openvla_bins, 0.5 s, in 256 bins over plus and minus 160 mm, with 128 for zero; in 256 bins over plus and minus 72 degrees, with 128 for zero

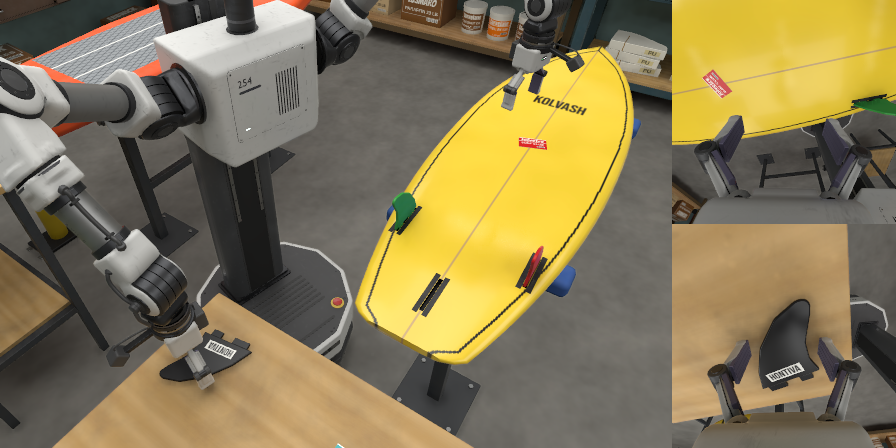R -249 243 853, 5 71 70, -62 -53 58, 84. L 422 -283 1116, 1 72 69, -74 47 -48, 96. Camera 773, -1 -72 -69

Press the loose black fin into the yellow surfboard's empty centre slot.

127 129 130 128 128 128 117 128 128 128 128 128 128 255
